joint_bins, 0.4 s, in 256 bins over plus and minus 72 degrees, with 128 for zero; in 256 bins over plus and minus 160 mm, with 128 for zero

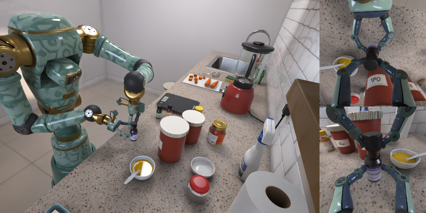R joints -8 -1 -36 116 -44 -38 126, 373 25 78, 96 19 -23, 19 -98 0, 19, tips 0 -14 94, 0 16 96. L joints 68 22 -69 99 -111 104 165, 382 26 119, 0 0 -100, -9 100 0, 14, tips 0 10 95, 0 -15 95. Torso joints 482. Camera 664 -379 520, -35 76 -54, 88 47 9

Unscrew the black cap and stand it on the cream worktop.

128 128 128 128 128 129 128 15 128 128 128 128 128 128 128 128 128 128 129 128 127 0 128 128 128 128 128 128 128
